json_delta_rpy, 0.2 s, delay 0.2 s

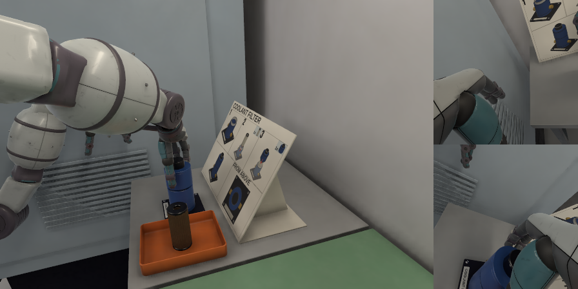R 712 -385 128, 1 0 -100, 75 66 1, 94, tips 22 0 153, 30 114 155, 6 114 154. L 643 -73 161, 0 0 -100, -100 0 0, 119, tips 21 14 152, 30 -130 154, 6 -130 154. Base. Camera 332 -1001 481, 62 70 -36, 73 -68 -7

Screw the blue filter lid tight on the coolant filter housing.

{"right": {"position": {"x": -0.3, "y": -0.9, "z": -0.5}, "rotation": {"roll": 0.0, "pitch": 0.3, "yaw": 16.7}}}
